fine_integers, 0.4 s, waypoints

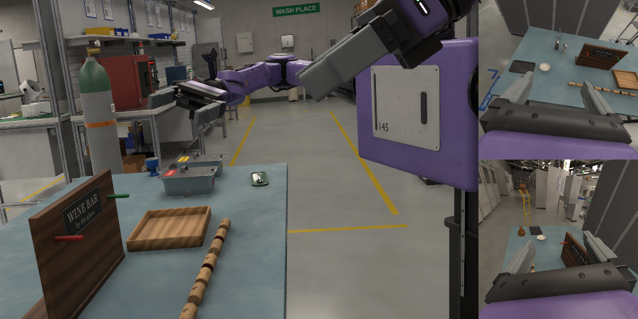R 530 -145 316, 72 69 -7, 68 -66 32, 94. L 472 321 375, 79 -32 -52, -39 -92 -3, 94. Base. Camera 693 754 409, -29 -93 -22, -94 32 -9
52994,-14481,31623,-17963,-11004,-19098,9400,47238,32056,37533,25449,-5476,14389,9400,0,0,0

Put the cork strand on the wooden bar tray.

53826,-11946,18452,-24821,-13338,-12083,9400,47251,32052,37527,25440,-5483,14385,9400,0,0,0
